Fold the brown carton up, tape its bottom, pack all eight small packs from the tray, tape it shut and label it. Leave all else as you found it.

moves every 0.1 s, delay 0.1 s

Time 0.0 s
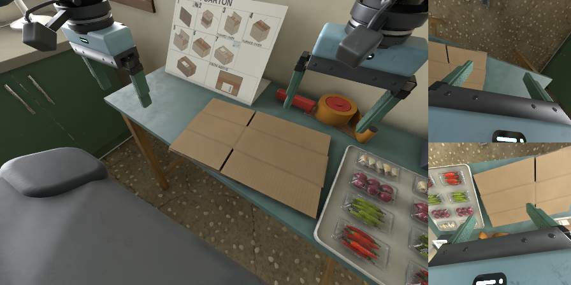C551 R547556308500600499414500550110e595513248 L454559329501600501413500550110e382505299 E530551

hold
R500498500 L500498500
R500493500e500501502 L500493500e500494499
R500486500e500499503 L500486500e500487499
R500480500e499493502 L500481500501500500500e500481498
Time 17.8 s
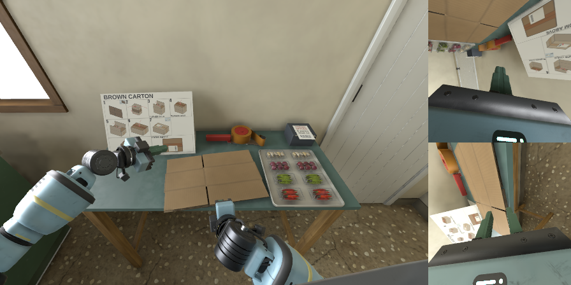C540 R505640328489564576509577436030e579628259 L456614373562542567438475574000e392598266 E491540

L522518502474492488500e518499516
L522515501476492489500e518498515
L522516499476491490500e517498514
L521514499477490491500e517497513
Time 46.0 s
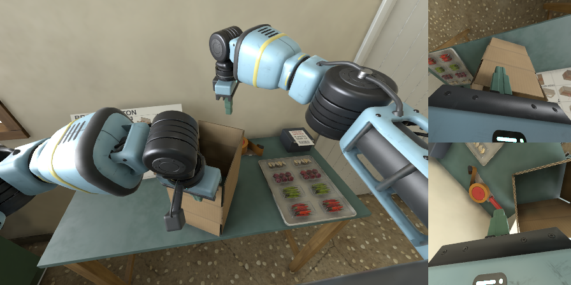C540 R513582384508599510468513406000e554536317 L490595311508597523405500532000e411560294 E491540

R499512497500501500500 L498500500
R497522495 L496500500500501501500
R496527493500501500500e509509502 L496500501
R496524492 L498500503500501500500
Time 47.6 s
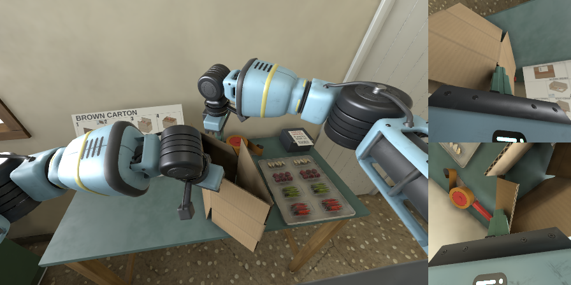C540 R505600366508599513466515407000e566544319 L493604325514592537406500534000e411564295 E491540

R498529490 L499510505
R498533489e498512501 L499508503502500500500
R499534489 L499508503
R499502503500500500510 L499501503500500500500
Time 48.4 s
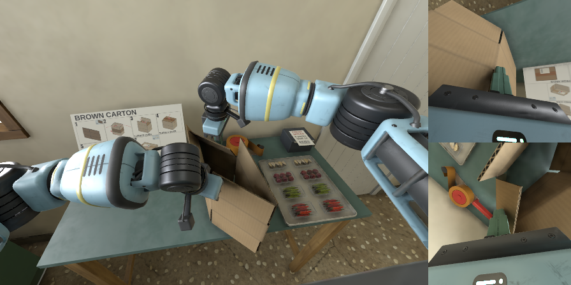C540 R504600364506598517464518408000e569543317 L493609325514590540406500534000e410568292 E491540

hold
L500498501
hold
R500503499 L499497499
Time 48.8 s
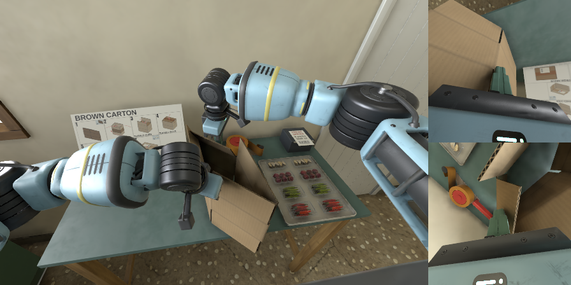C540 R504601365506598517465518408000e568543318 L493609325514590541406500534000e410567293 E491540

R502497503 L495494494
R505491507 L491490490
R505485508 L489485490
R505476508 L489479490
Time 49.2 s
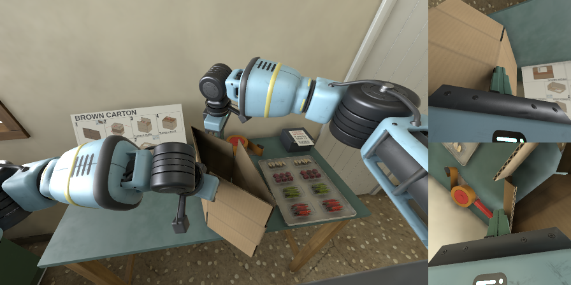C540 R505598366506598516465517408000e568542318 L491606323514590541406500534000e408566292 E491540

R505466505 L488469493
R506464498499503500535e501480496 L487463495e490476498
R509473488498508501500e510483496 L487462497499499500500
R513485478497514503500e520491496 L490466501497498500535
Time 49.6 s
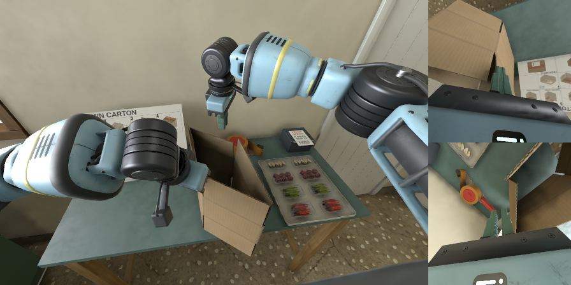C540 R508585368507599516463517409010e568536317 L486593320515590541406500534000e403559291 E491540

R517495469496519504500e528498496 L493476511495495500500
R519498465496522504500e532499495 L498482521492491500500
R519502463495523504500e532502494 L501493528489487499500
R518501463495523504500e531502492 L504497533488486499500
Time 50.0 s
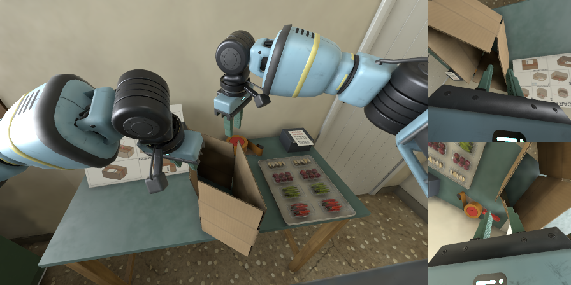C540 R515581354505600508436510424035e580533315 L483581325511593534403503523035e403552292 E491540

R517498464496522504500e531501490 L504497535487485499500
R518501463495523504500e531502490 L504499535487484499500
R518501462495524505500e532503488 L505499537487484499500
R518500463495523505500e531502486 L505498536488485499500
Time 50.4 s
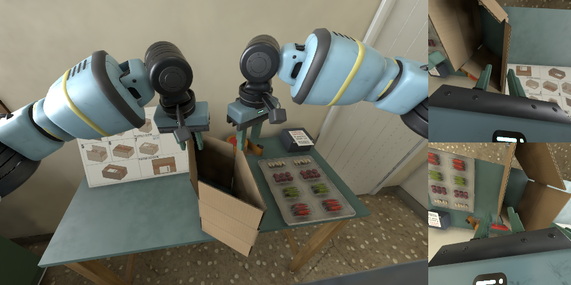C540 R523580337500600501414501450035e594534311 L484580341507598517400508499035e414549296 E491540

R517499466496521504500 L505498532489486499500
R513501472496517503500 L503500525491489499500
R507500484497510502500 L501500514496494500500
R502500494498504501500 L500500506499498500500
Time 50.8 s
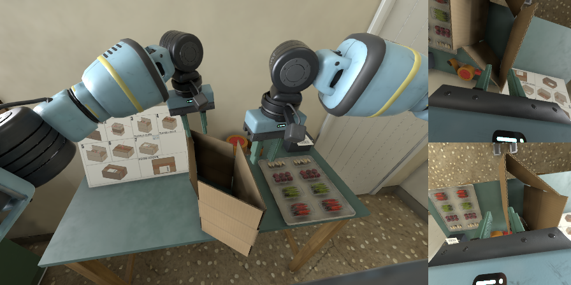C540 R530580324495600497403494476035e605535305 L486579353507600502402508479035e429546299 E491540

hold
R499501500500500500500
R500501500
hold
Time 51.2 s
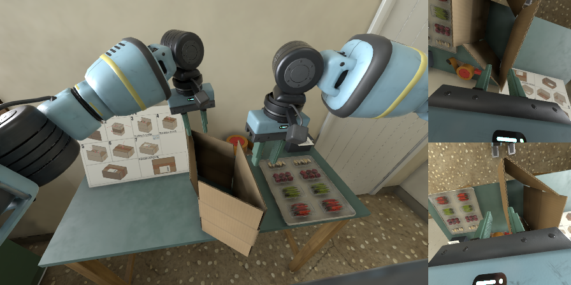C540 R530580323494600497403494478035e607535304 L486579354507600502403508479035e431545299 E491540

hold
R500500500
L500501501
R500500501
L500501500
hold
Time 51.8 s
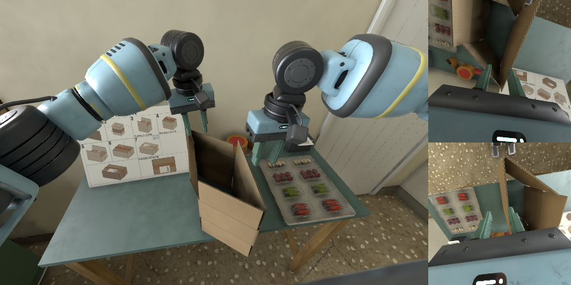C540 R530580324494600497403494478035e607535304 L486579354507600502403508479035e431545300 E491540

hold
R492506494501502498500 L493505497501501497500
R485512488502505496500 L486510493501503494500
R484516488502505496500 L482512492501504493500
R488518492502504497500 L484512493501503493500
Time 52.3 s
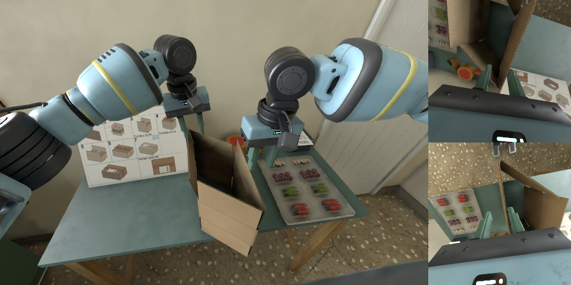C540 R527583321497600498402497481035e603535306 L483582352511599503403512481035e424549299 E491540

R495523496 L492516495500502495500
R499527499 L499520498500502497500
R501529500 L503522500
R500527500e500510501 L504524501
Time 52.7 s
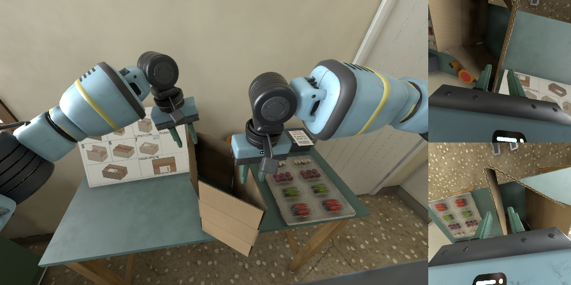C540 R524593319500600500401500485035e601539309 L479588350519598503403520485035e416556297 E491540

R500517500 L505525501
L504523500
L502514500
L501504500
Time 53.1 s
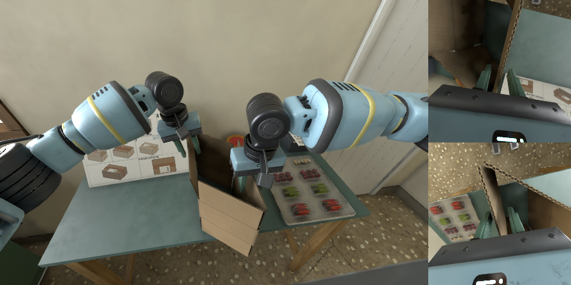C540 R524600319500600500401500485035e601542309 L481599350519598503403519485035e417561296 E491540

hold
R500500500500500500465 L500501500500500500465
hold
L500500500
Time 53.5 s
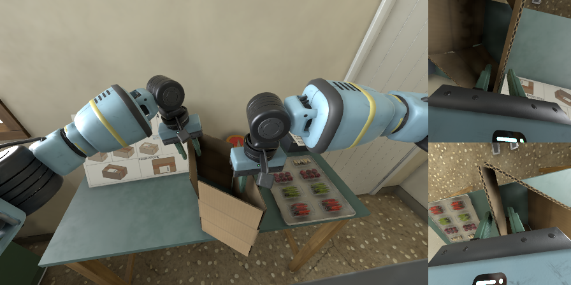C540 R524600319500600500401500485035e601542309 L481600351519598503403520485035e417562296 E491540

hold
hold
hold
hold
hold
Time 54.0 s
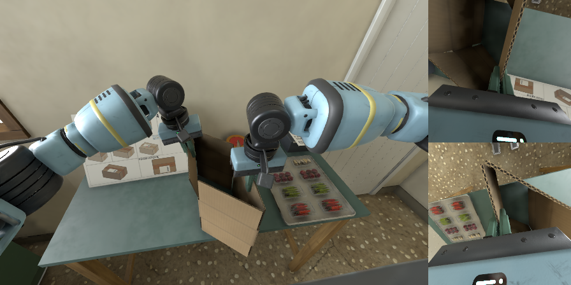C540 R524600319500600500401500485003e601542309 L481600351519598503403519485003e417562296 E491540

R499498500 L501498500
R499496501500500501500 L501496500
R500495507499503504500 L498494499500503498500
R501495513499506508500 L495495498500506498500
R501498517499508510500 L494497497500508499500
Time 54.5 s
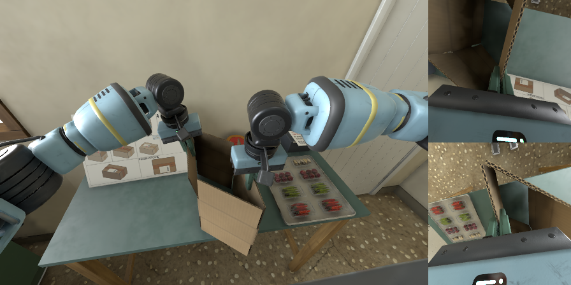C540 R524599319500600500401500486003e602541308 L481599351519598503403519486003e417561296 E491540

R500499520500509510500 L493499496500510499500
R499500522500510510500 L493500496500511499500
R497500523500511511500 L494501496500511499500
R496500523501511511500 L495501496500511500500
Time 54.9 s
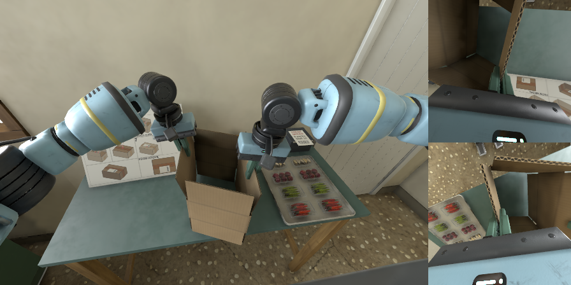C540 R525598328485599500401485501003e607544306 L477598349520598500402520500003e414561295 E491540

R495499522502511510500 L496500496500512500500
R494499522502511510500 L496500496500512499500e496497499
R492499521502510509500 L497501497500511499500
R492500519502509507500 L498501497500510500500
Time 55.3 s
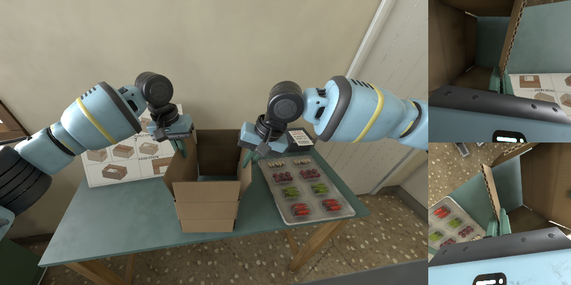C540 R523599338473596505405472517003e609547305 L475598348520598496404520517003e412561295 E491540

R492499517501508505500 L499501496500509500500
R493498515501507503500e495498504 L500500495500507500500
R494498512501505502500e495497503 L501501495500505500500
R496498507501503503500e498500501 L500501497500503500500
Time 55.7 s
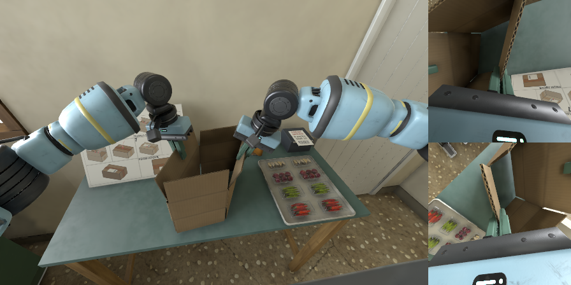C540 R520599345469595510410468529003e606548306 L474598346520598494406520529003e412561295 E491540

L500500500
R501500495500500501500 L499502505
R502499489499500499500 L497501511
R500498485499500497500 L497500515
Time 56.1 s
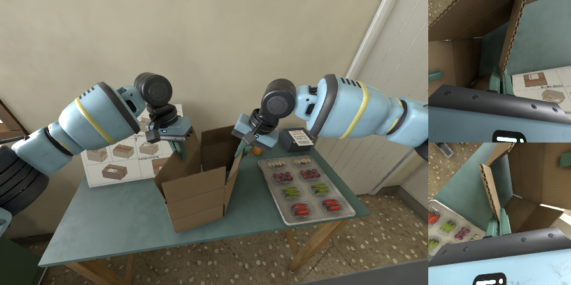C540 R519599346469594511411467531003e605547307 L474598346519598494407520531003e412561295 E491540

R499499483498500496500 L499501517
R497499482498499495500 L500501518
R496499483498499495500 L502501517500500500500
R495501487498499495500 L504503514501500502500
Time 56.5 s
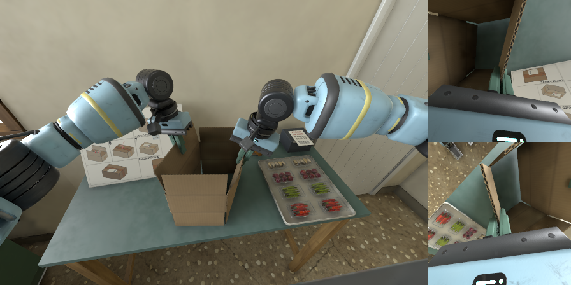C540 R519598339477597508408476532003e604546307 L473598353519598493407520531003e418559297 E491540

R495503490498499495500 L505504511502500504500
R495504493499500496500 L505504507502500504500
R496503496 L503503504
R498502498500499500500 L502502501501500501500
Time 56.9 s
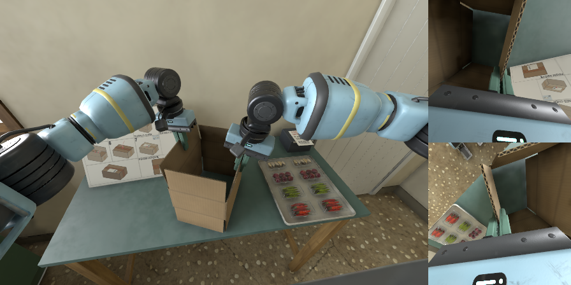C540 R518599335486599505407485533003e599544310 L474599358514599495406515532003e424557298 E491540

L502501500
hold
hold
R499501500500500500527 L501500500500500499527
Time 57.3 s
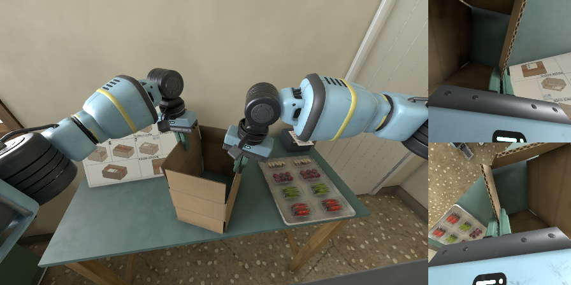C540 R517600334486599505406486532003e599544310 L475600359512599496406513531003e425557299 E491540

hold
hold
R500500500
hold
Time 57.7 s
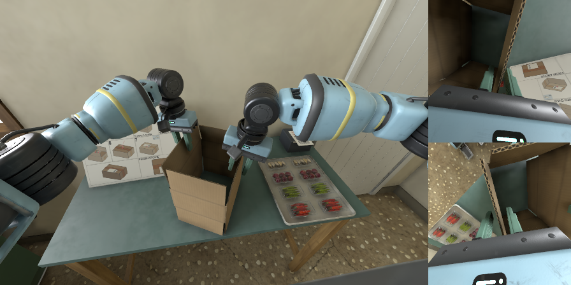C540 R517600334487599505406486532030e599544310 L475600359513599496406514531030e425557299 E491540

hold
R501497500 L499497500
R503482499 L497482501
R505465499500499500470e504480496 L496466501500500500470
R505461500500497499500 L497461497
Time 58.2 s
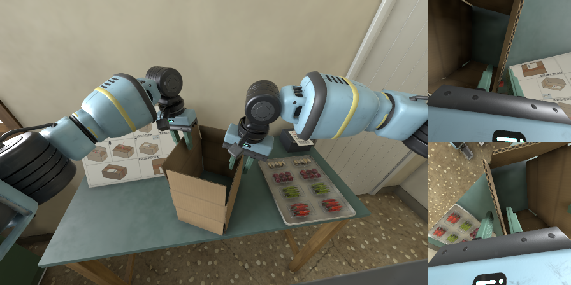C540 R517597334486599505406486532030e599543310 L474597359513599495406514531030e425555298 E491540

R503467504500494499500 L498466491501500501500
R500481512500489498500 L503480480503500501500e481493497
R499492519501483496500 L509493468505500501500e473502494
R498498523501479495500 L512500458506500501500
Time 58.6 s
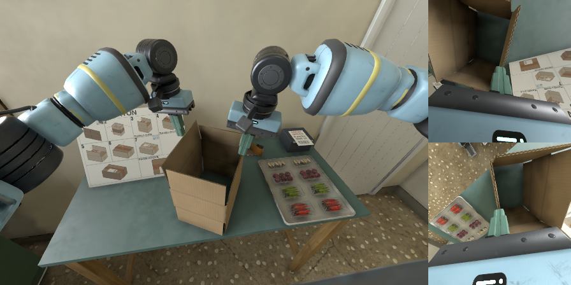C540 R519584336487599504404486526000e598536309 L474583356513599497406513532000e421549298 E491540

R497498526501477495500 L515498452507500501500
R498500528501476495500 L516500448507500501500
R498500529502475495500 L516501448507499501500
R497499528502475495500 L516501448507499501500e492498497
